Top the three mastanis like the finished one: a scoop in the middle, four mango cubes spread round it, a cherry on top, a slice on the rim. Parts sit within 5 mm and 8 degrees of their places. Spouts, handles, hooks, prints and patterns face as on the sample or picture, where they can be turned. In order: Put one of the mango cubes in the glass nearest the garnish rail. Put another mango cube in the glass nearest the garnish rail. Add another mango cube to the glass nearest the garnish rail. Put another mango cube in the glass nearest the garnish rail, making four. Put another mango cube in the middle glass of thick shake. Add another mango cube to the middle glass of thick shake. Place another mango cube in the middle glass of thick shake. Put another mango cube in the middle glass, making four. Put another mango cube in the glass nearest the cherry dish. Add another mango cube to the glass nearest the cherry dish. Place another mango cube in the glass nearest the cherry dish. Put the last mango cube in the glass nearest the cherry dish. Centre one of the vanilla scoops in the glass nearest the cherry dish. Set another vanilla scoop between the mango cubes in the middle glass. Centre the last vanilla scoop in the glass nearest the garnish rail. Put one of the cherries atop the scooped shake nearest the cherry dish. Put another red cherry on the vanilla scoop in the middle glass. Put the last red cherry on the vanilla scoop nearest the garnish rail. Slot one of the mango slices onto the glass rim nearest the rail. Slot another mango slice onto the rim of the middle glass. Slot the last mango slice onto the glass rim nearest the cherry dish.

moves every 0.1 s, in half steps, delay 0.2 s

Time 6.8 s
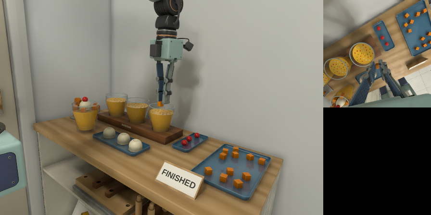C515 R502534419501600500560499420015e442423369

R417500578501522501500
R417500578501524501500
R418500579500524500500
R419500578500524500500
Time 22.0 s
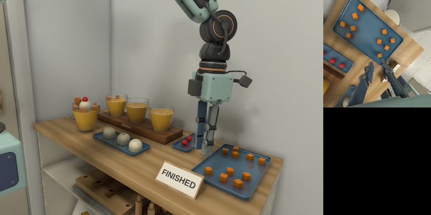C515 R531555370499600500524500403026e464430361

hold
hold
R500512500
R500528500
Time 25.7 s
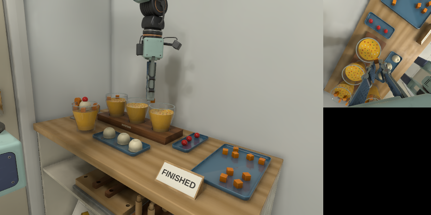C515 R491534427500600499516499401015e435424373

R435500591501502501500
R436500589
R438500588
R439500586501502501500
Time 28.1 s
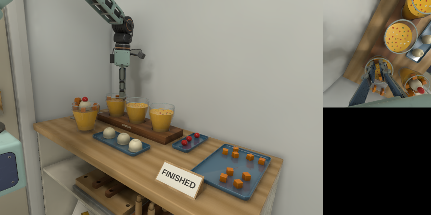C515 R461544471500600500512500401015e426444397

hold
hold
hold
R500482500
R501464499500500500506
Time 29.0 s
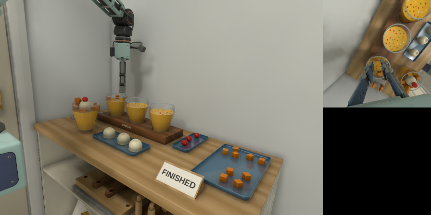C515 R462535470500600500514500401026e426441395

R568504424500472500500
R572506419500472500500
R572506419499470501500
R575506416499470501500
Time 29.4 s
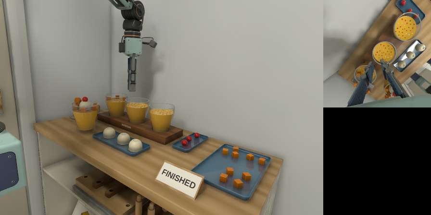C515 R474533456500600501531500405026e430433387

R573506418499470499500
R572506419499470499500
R575506416499468499500
R575508419500470500500
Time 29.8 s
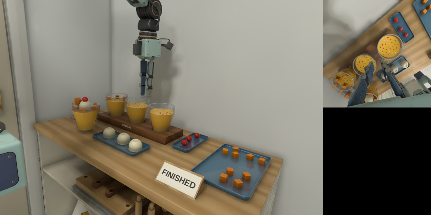C515 R490534438500600500552500415026e437428378

R573508418500470500500
R573508418499470499500
R573512418499470499500
R571520421500470500500
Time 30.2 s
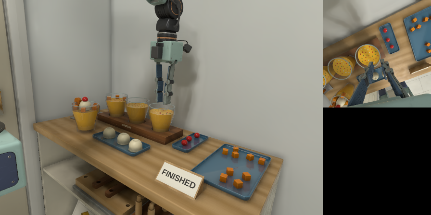C515 R506536420500600500570501429026e445425371

R569528422500470500500
R569534422499470499500e542514486
R569538422499468499500e545518486
R571538424499468499500e549522482
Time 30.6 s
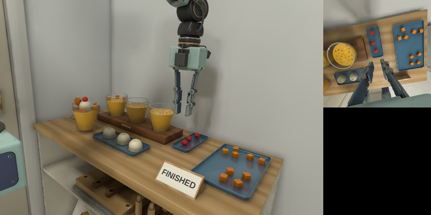C515 R522540402499600500584501446026e455426365

R571538421500470500500e554524477
R568538424501470499500
R565536426500470497500
R558534433499474499500
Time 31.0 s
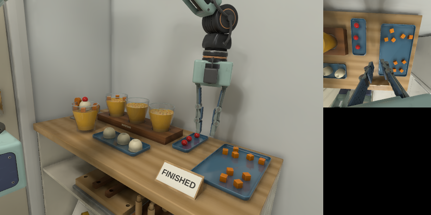C515 R537549385499600500595501468026e466431361

R547526450500480500500
R530516467500488500500
R513506484500494497500
hold
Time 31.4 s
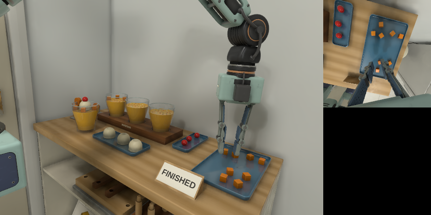C515 R548556372499600500599501485026e477437355

hold
hold
R500514500500502500500
R501528501500504500500
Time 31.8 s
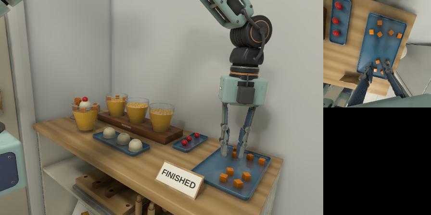C515 R549556371500600500599500487026e478437354

R500536503
R500536503500502500500
R500530500
R499522499
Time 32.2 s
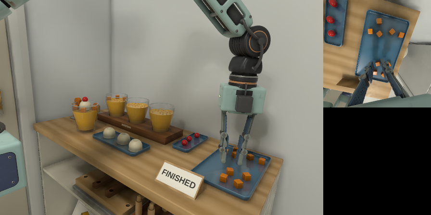C515 R549562372500600500599500485026e480440355

R500512500
R500506500
hold
R500500500500500500487
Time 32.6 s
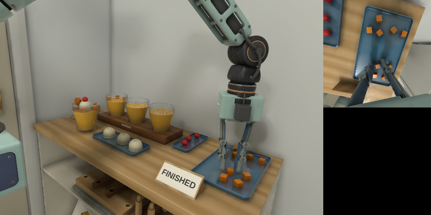C515 R549566372500600500599500484026e481442356

hold
hold
hold
hold
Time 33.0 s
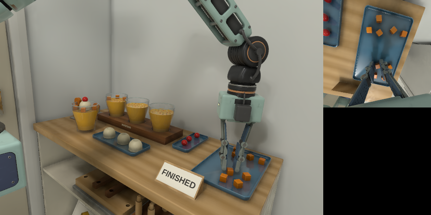C515 R549566372500600500599500484016e482442356

hold
R500484500
R497464503
R489442511
R475430525499498501500
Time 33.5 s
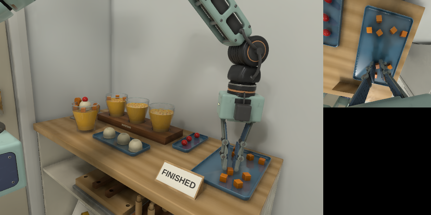C515 R549565372500600500599500484015e481442356

R455436545499496501500
R438452562500494500500
R431462569500494500500
R429464571499494501500
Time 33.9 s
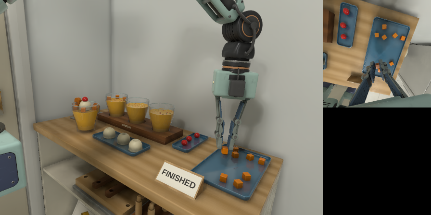C515 R544552377500600500599500486015e473434356

R429464571499494501500
R429464571501494501500
R427464571501492501500
R428466569
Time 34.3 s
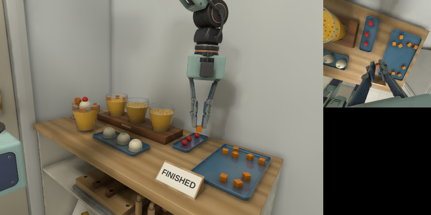C515 R529543392500600499600499490015e462427359

R427472574499494501500
R427478574500492500500
R425486575501492501500
R424492574501494501500e469500525
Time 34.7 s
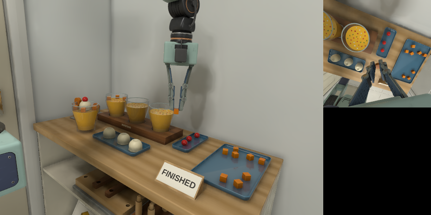C515 R513536408500600500600500495015e452423361

R425498575500494500500
R425500575500494500500
R425500575501494501500
R425500575500494503500
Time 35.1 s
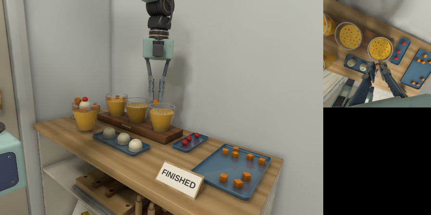C515 R496534425501600500600499500015e445423366

R425500575501494501500
R425500575501494501500
R424500574500494500500
R425500575500494500500
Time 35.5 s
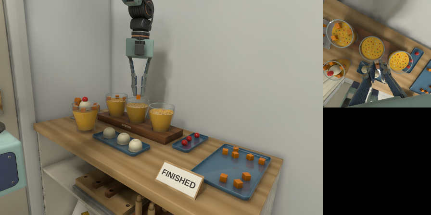C515 R480534442500600500600500505015e440425373

R429500571501494501500
R435500565501494501500
R452500548
R468500533
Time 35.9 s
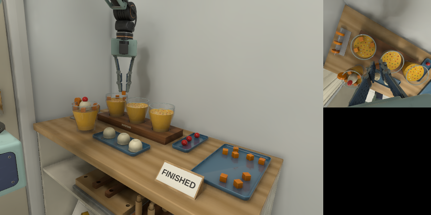C515 R463534458500600499600500510015e436430382

R486500514501498501500
hold
hold
R501514499501500499500
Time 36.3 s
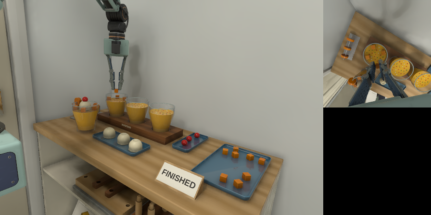C515 R456534465500600500599500512015e433434386

R501530499
R501536499
R500532500
R500528500
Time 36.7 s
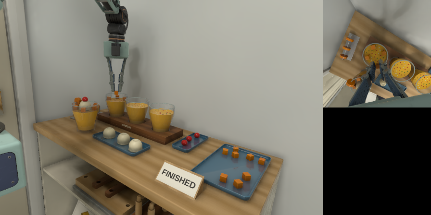C515 R456537465500600500599500512015e433434387

R499522499
R500514500
R500506500500500500505
hold
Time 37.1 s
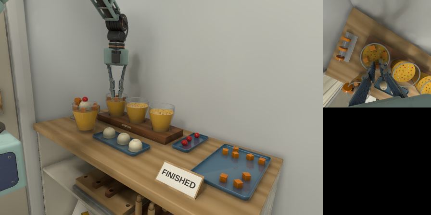C515 R456543465500600500599500512015e434436388

R500502500
hold
hold
hold
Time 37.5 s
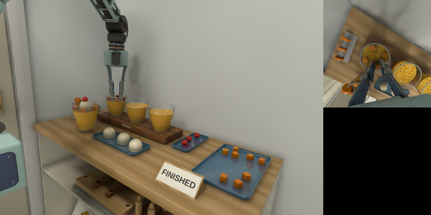C515 R456544465500600500599500512020e434436389

R500484500
R501464499500500500506
R507446496
R517442491500502500500
R542462477500506500500
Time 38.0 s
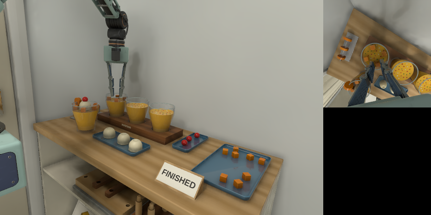C515 R456539465500600500599500512025e434435387

R569486462500508500500
R586502453500510500500
R592506450500510500500e525494483
R589506450500510500500
